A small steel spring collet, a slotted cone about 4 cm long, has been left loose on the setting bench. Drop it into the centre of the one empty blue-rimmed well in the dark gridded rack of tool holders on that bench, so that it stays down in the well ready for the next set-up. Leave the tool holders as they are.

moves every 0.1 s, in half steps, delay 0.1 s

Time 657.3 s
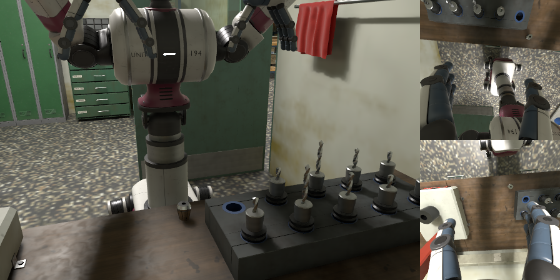C520 R457513396500600500595500531126t500425645i523574647m500574647r477574647e391456441 L533514449500600500405500469126t500576645i523426647m500426647r477426647e578459514

hold
Ri500503499r500503499
Ri500511495r500511495
Ri500517491r500517491
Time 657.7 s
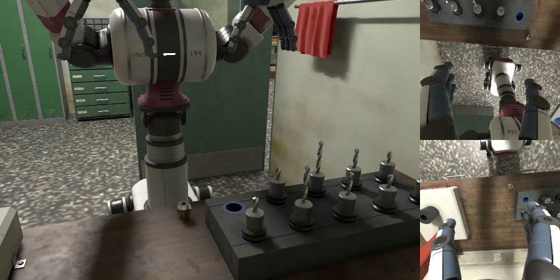C520 R457513396500600500595500531126t500425645i523577645m500574647r477577645e391456441 L533514449500600500405500469126t500576645i523426647m500426647r477426647e578459514

Ri500519489r500519489
Ri500516489r500516489
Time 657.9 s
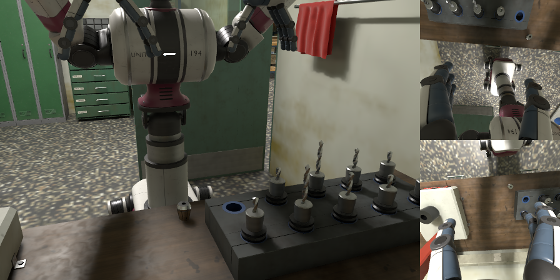C520 R457513396500600500595500531126t500425645i523589639m500574647r477589639e391456441 L533514449500600500405500469126t500576645i523426647m500426647r477426647e578459514

Ri500512491r500512491
Ri500508493r500508493
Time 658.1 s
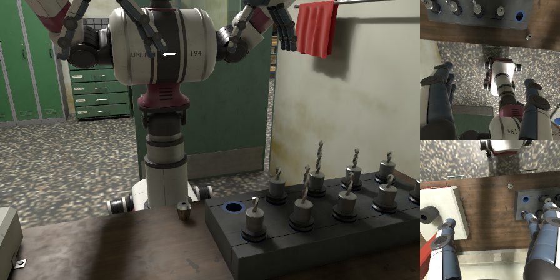C520 R457513396500600500595500531126t500424645i523596634m500574647r477596634e391456441 L533514449500600500405500469126t500576645i523426647m500426647r477426647e578459514

Ri500505496r500505496
Rt500501500m500499500
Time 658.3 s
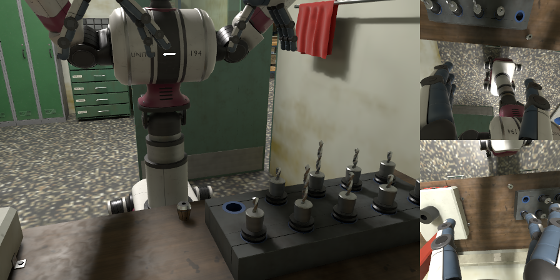C520 R457513396500600500595500531126t500424645i523601630m500574647r477601630e391456441 L533514449500600500405500469126t500576645i523426647m500426647r477426647e578459514

R506514502500494500500t500509500m500491500
R514536507500486500500t500512500m500488500
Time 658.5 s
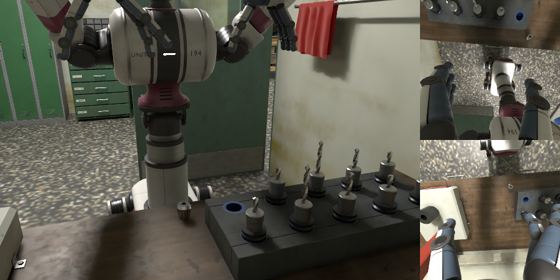C520 R458514396500600500595500533126t500427645i523603629m500571647r477603629e392456440 L533514449500600500405500469126t500576645i523426647m500426647r477426647e578458514

R527562513500478500500t500511500m500489500
R537582514500470500500t500509499m500490499
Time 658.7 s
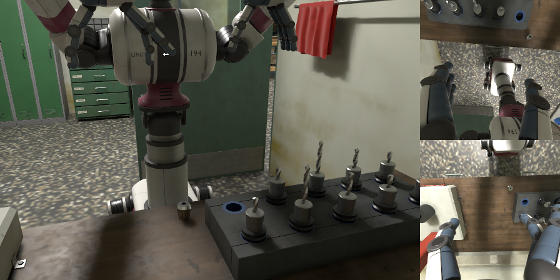C520 R460518397500600500593500537112t500434646i523603629m500563647r477603629e392457440 L533514449500600500405500469126t500576645i523426647m500426647r477426647e578459514

R543594518500466500500t500507499m500489499
R545598520500464500500t500506500m500489500e526532467
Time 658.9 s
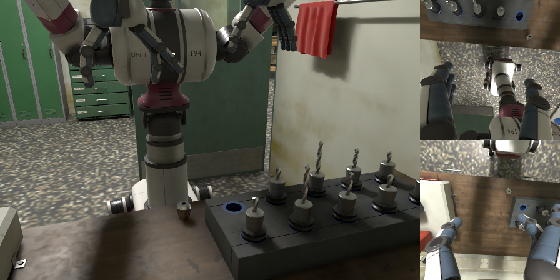C520 R465530399499600500586501551098t500440645i523603629m500555647r477603629e396460436 L533514449500600500405500469126t500576645i523426647m500426647r477426647e578459514

R547598522500464498500t500507500m500488500e532536464
R547598520500464498500t500507500m500487500e536538466
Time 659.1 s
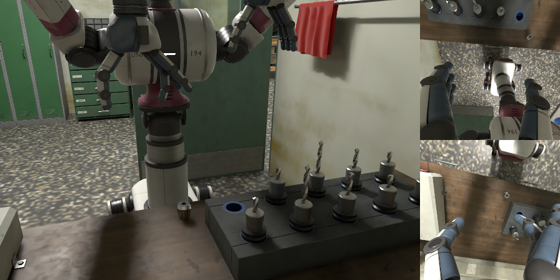C520 R469538401499600500580501560091t500442645i523603629m500550647r477603629e397462434 L533514449500600500405500469126t500576645i523426647m500426647r477426647e578459514

R545598520500464498500t500508500m500488500e542542466
R545598520500462498500t500509500m500488500
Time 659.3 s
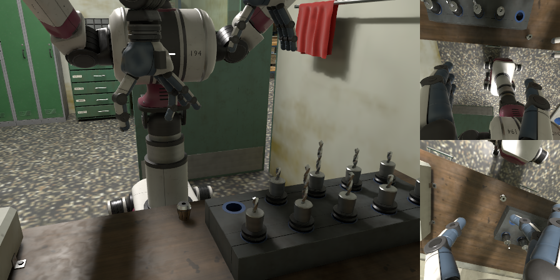C520 R474549403499600500572500570079t500446645i523603629m500542647r477603629e401466430 L533514449500600500405500469126t500576645i523426647m500426647r477426647e578459514

R543598520500462498500t500509500m500490500
R541600518500464500500t500509500m500495500
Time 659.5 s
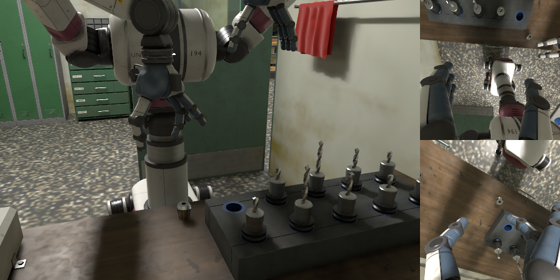C520 R480562406500600500558500581065t500451645i523603629m500534647r477603629e409473425 L533514449500600500405500469126t500576645i523426647m500426647r477426647e578459514

R537600516500466500500t500509500m500496500
R533598512500466498500t500509500e543556474
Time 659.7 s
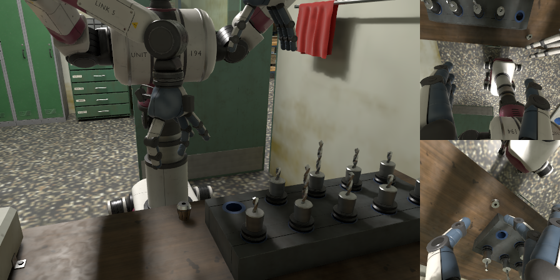C520 R484573407499600500547500588059t500456645i523603629m500532647r477603629e415478422 L533514449500600500405500469126t500576645i523426647m500426647r477426647e578459514

R522582509500474498500t500511500e529550480
R514564505498486498500t500502499i500499501m500494499r500499501e523538487
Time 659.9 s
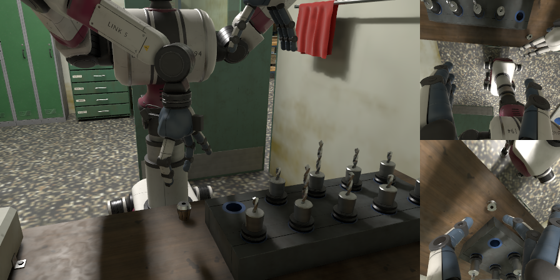C520 R486582409499600501538499593052t500461645i523603629m500531647r477603629e419484420 L533514449500600500405500469126t500576645i523426647m500426647r477426647e578459514

R506536504t500509498i500495504m500484496r500495504
R502516504t500502500i500499500m500499500r500499500
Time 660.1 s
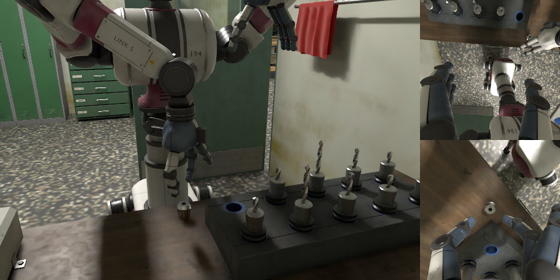C520 R487586409500600500536500593047t500463645i523602629m500528646r477602629e420486420 L533514449500600500405500469126t500576645i523426647m500426647r477426647e578459514

R500502498500500500500t500509499i500498502m500494499r500498502
Rt500502501i500503498m500509502r500503498
